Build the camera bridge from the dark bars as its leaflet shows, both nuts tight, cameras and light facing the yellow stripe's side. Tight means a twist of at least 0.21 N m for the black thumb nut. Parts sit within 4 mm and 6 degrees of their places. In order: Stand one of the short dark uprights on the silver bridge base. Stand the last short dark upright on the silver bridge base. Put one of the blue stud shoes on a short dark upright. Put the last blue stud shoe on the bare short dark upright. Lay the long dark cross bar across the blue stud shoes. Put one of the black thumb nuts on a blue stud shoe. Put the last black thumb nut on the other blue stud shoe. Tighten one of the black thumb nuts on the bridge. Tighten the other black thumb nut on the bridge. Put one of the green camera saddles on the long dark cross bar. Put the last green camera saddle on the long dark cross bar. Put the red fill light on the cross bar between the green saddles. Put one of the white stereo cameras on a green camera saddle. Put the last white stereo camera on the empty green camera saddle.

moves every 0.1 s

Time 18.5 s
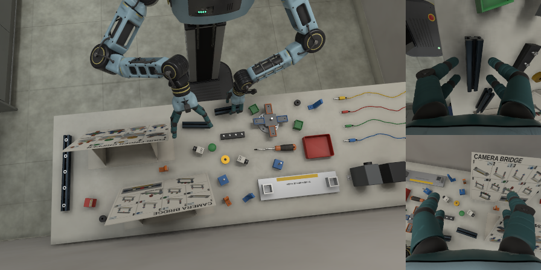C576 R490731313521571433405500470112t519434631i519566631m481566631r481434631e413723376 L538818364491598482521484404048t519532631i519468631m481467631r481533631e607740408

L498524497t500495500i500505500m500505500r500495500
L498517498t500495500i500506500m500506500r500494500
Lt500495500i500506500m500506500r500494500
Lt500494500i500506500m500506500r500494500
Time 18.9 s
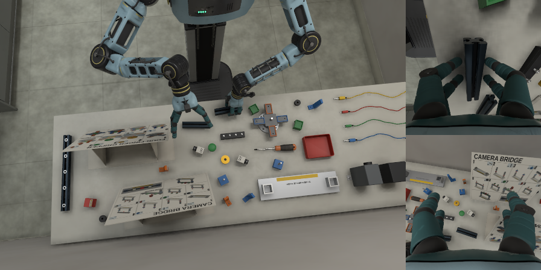C576 R490731314521571433405500470112t519434631i519566631m481566631r481434631e413723376 L537823363491598482521484404036t519526631i519473631m481474632r481527632e604742408

Lt500494500i500505500m500506500r500494500
Lt500494500i500505500m500506500r500494500
Lt500501500i500505500m500506500r500494500
Lt500498499i500501500m500503499r500498499
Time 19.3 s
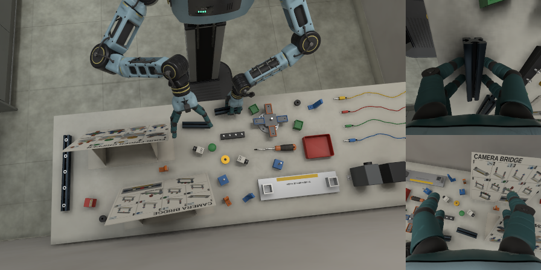C576 R490731314521571433405500470112t519434631i519566631m481566631r481434631e413723376 L537824363491598482521484403028t519521632i519477631m481478632r481521632e604742408

Lt500486495i500519493m500521492r500480492
Lt500473488i500535482m500537480r500463480
Lt500467482i500545471m500546468r500454468
R501501502500499501500t500506500i500494500m500494500r500506500 L501500501m500546468
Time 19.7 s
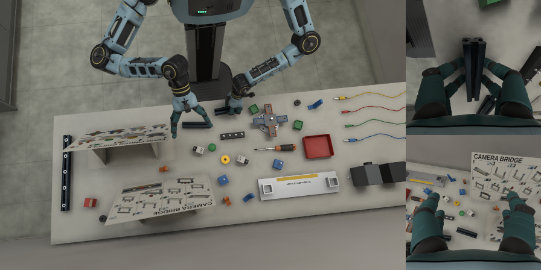C576 R490731313521571433405500470112t519434631i519566631m481566631r481434631e413723376 L537824363491598482521484403023t519519630i519479630m481479631r481519631e604742408

R502512505502496505500t500512500i500488500m500488500r500512500 L501495501i500544471r500456470
R503525510505491510500t500512500i500488500m500488500r500512500 L501489501t500470484
R504541515508485516500t500511500i500489500m500489500r500511500 L501478501499499500500
R505553520510480520500t500511500i500489500m500489500r500511500 L501469502499496501500
